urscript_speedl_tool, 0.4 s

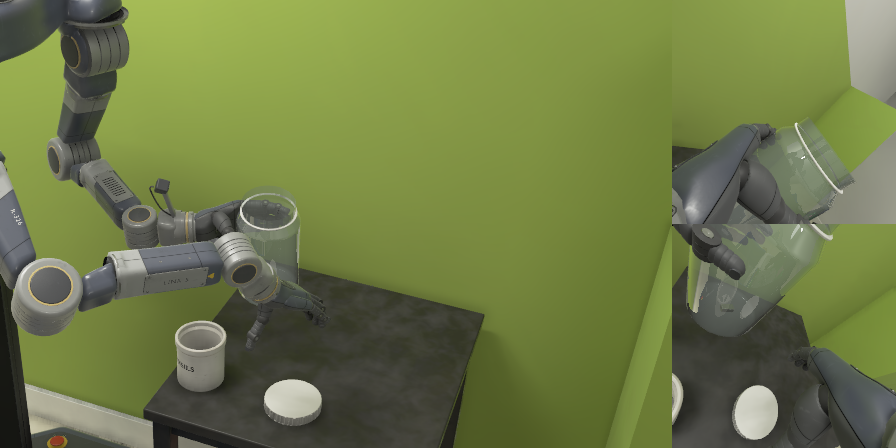R -23 1033 1344, 1 100 0, 75 0 66, 96, tips 15 -23 117, 21 117 118, 4 117 119, -13 118 115, -28 115 95. L -67 919 1501, 84 6 -53, -53 16 -83, 96, tips 14 13 121, 21 -111 120, 4 -112 121, -11 -112 118, -27 -107 99. Camera 1934, 4 51 86, 100 -7 0

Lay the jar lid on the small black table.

speedl(in_tool([0.010, -0.005, -0.035, 0.00, 0.00, 0.00]), a=5) # right
rq_move(0) # right
set_thumb([0.000, 0.000, 0.000]) # right
set_index([0.000, 0.000, 0.000]) # right
set_middle([0.000, 0.000, 0.000]) # right
set_ring([0.000, 0.000, 0.000]) # right
set_little([0.000, 0.000, 0.000]) # right
speedl(in_tool([-0.084, 0.038, -0.068, -0.34, -0.27, 0.93]), a=5) # left
rq_move(5) # left
set_thumb([0.000, 0.000, 0.000]) # left
set_index([0.000, 0.000, 0.000]) # left
set_middle([0.000, 0.000, 0.000]) # left
set_ring([0.000, 0.000, 0.000]) # left
set_little([0.000, 0.000, 0.000]) # left
